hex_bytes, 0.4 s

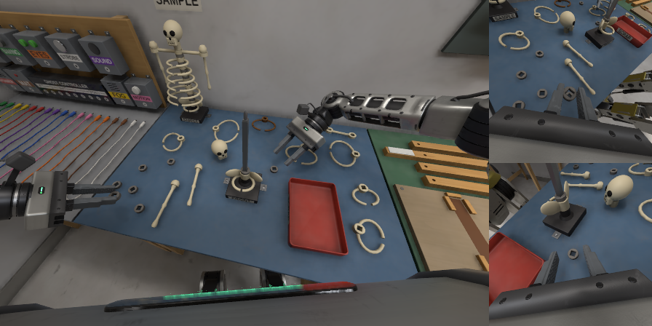R 124 409 338, -66 64 -38, -50 0 87, 47. L -335 370 182, 66 65 39, 51 0 -86, 25. Base. Head -4 53. Camera 472, 0 80 60, 100 0 0

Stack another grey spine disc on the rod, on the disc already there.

800800800800800800931C7F9189187727FC87AFF3800800800800800
